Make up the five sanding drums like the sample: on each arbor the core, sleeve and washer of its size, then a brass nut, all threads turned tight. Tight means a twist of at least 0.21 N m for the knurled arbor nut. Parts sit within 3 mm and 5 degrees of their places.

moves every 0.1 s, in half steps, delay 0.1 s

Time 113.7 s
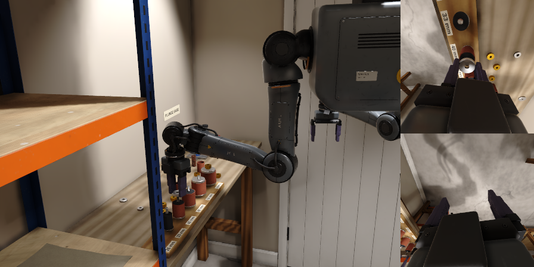C516 R637626641500600500599500486094e668587558 L478639547500600500424500565038e560603516

L502524499
L500524500
L501522502
L501512502
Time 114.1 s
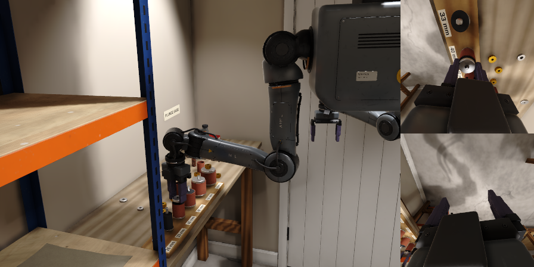C516 R637626641500600500599500486094e668587558 L478645547500600500424500565038e562603518

L500504500
hold
hold
L500500500500500500515
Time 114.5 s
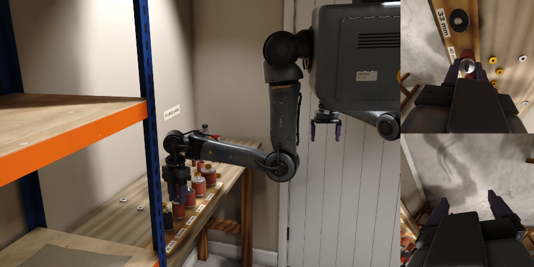C516 R637626641500600500599500486094e668587558 L478646547500600500424500565038e562603518

hold
hold
hold
hold
hold
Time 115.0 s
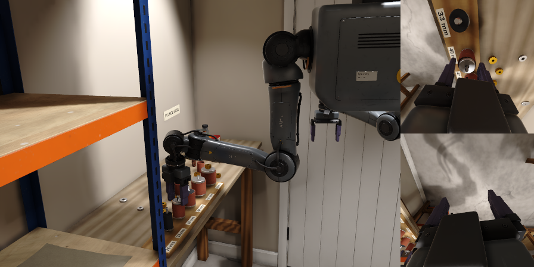C516 R637626641500600500599500486094e668587558 L478646547500600500424500565053e562603518

L500496500
L500474500
L499454502500502500500
L488460516499506502500
L477478534497508503497
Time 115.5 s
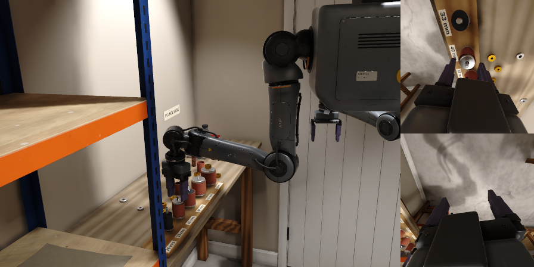C516 R637626641500600500599500486094e668587558 L478641547500600500425500566053e561603517

L461492564497512503500
L443502590497516503500
L435514605495518506500
L434522607495518506497
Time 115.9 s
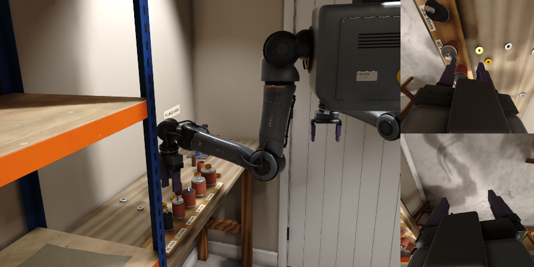C516 R637626641500600500599500486094e668587558 L470639561498600497431500573050e548603521

L434528607497520505500
L434530607498520507500
L436530607498518507500
L438528600498518507500
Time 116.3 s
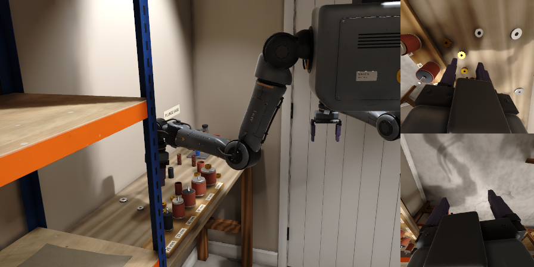C516 R637626641500600500599500486094e668587558 L455644584493600494443501582047e532598536

L451522579498514507500
L469516555499510504497
L485510527
L497504509502502501500
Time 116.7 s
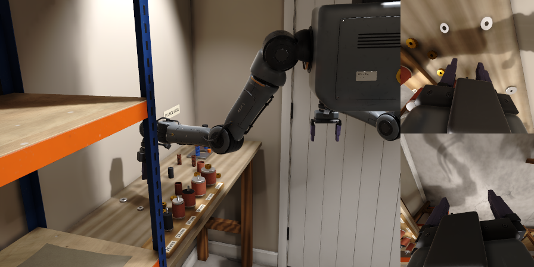C516 R637626641500600500599500486094e668587558 L444650603488599493452501588047e520590551

hold
hold
hold
hold
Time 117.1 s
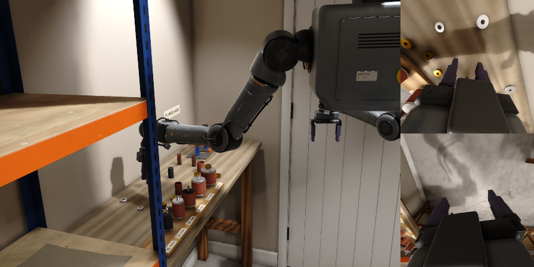C516 R637626641500600500599500486094e668587558 L443650603488599494452500588044e521590551

B503499500
B512497501
B524494502
B536490503
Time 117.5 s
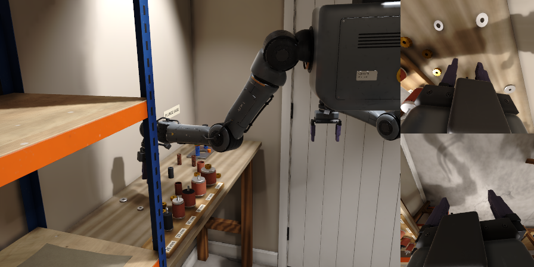C516 R638626643500600500599500486094e669587560 L444650605488599493452500588044e522590553

B547488504
B554486505
B558485505
B559485505
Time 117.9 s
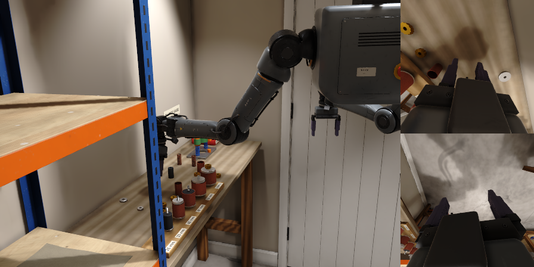C516 R646626668500600500599500488094e679587586 L453650627488599494451500587044e531590576

B558486505
B553487504
B546488504
B536490503
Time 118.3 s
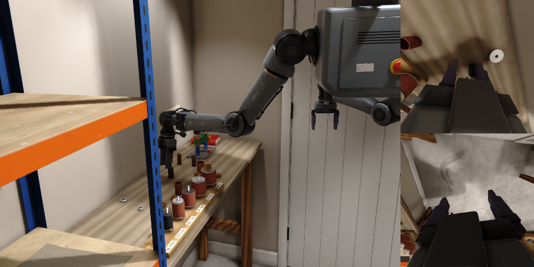C516 R652625690500600500599500489094e685587605 L460650646488599493450500586044e538590593

B524493502
B512497501
hold
hold
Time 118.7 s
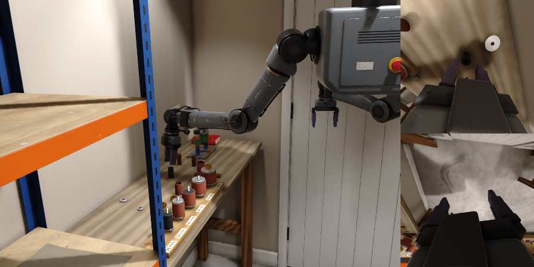C516 R655625699500600500599500489094e689587617 L463650654488599493449500586044e542590604

hold
hold
hold
hold
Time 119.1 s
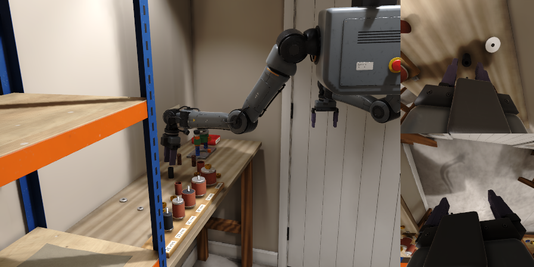C516 R655626698500600500599500489094e689587617 L463650653488599493449500586044e542590604

L500504500
L502528499
L502550499
L502552499
L500542500
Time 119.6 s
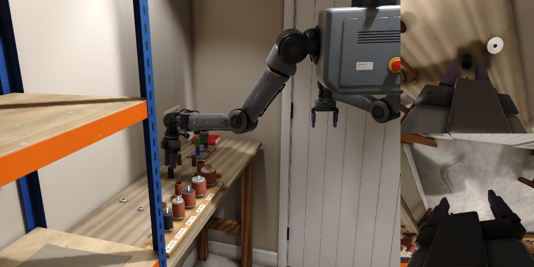C516 R655626698500600500599500489094e689587617 L463657653488599493449500586044e542589606

L500522500
L500506500
hold
L500500500500500500474
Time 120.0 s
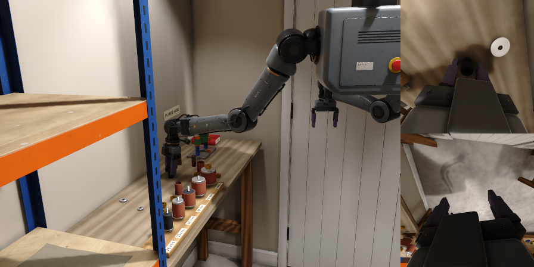C516 R655626698500600500599500489094e689587617 L463661653488599493449500586044e542589606

hold
hold
hold
hold
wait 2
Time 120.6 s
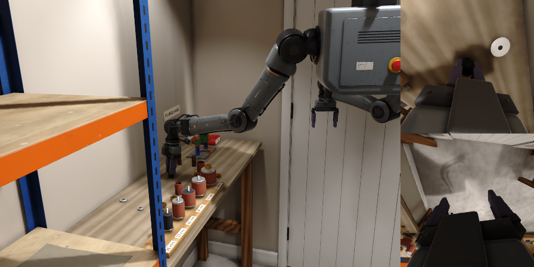C516 R655626698500600500599500489094e689587617 L463661653488599493449500586025e542589606

hold
hold
L500500500500500500490
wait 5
L500474500498498501500
L499452498498496501500
L500456484500492500500
L500470461500488500500
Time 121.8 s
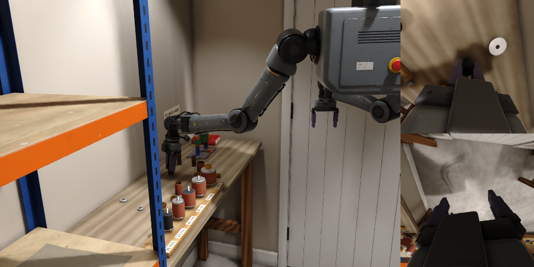C516 R655626698500600500599500489094e689587617 L463656653488599492448500585025e542590605

L501480425500484500500
L500484397500478500500
L500484380500474500500
L499482376499474498500
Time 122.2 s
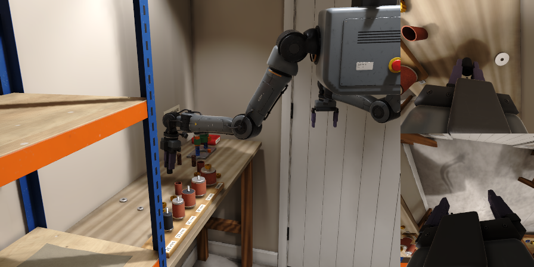C516 R655625698500600500599500489094e689587617 L463650638489599492437499578025e546594595

L499482376498474499500
L499484376498472501500
L499484376500472500500
L501484376500474500500
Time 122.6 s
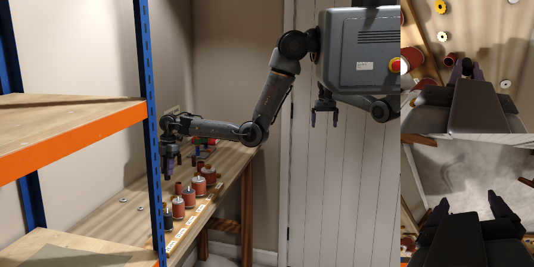C516 R655626698500600500599500489094e689587617 L463646607491599489421499561025e552598579

L499482376498474501500
L499482376498474499500
L499482376499474498500
L501484376500474500500
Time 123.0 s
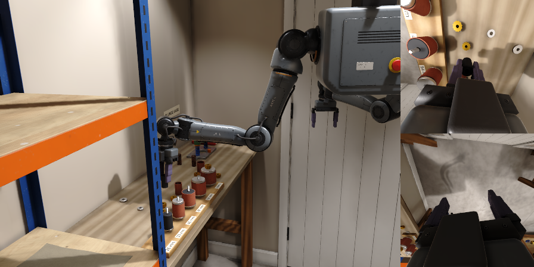C516 R655626698500600500599500489094e689587617 L463642582493599488411500546025e553598572

L501484376498472501500
L499482378498474501500
L499480376498474501500
L499482378500472500500
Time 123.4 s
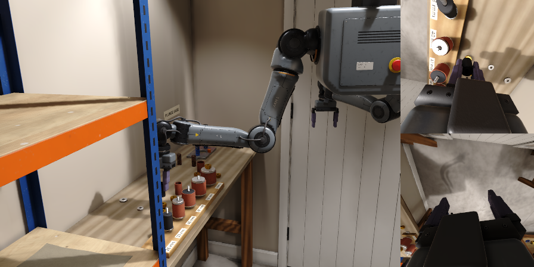C516 R655626698500600500599500489094e689587617 L463639554496599487404500527025e553597565

L499482378500474500500
L499482378498474501500
L500482380498474501500
L500486390500478500500
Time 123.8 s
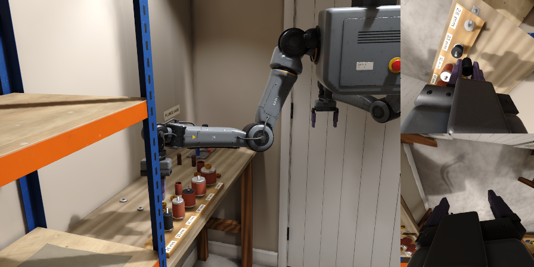C516 R655626698500600500599500489094e689587617 L463635527499599486400500506025e548593557

L500492421500484500500
L500498452498490501500
L501502479
L500500494
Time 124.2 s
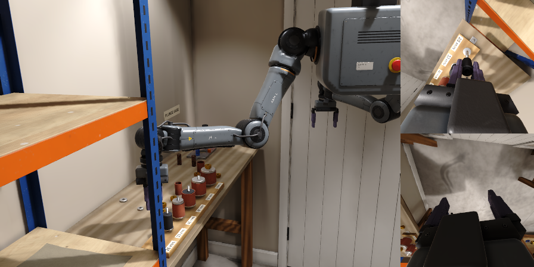C516 R655626698500600500599500489094e689587617 L463633509501599486400500493025e543588552

hold
hold
L501510502500498500500
L499522502
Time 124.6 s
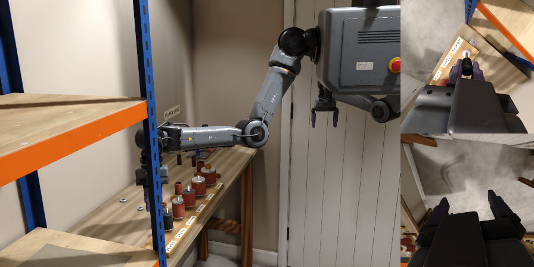C516 R655626698500600500599500489094e689587617 L463633508500599486400499493025e543588552

L498536501
L500550500
L500562500
L500568500
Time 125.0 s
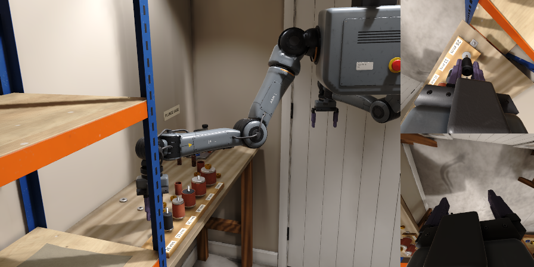C516 R655626698500600500599500489094e689587617 L463642508501599486400500492025e542588554

L500552500
L501532502
L500516500
hold
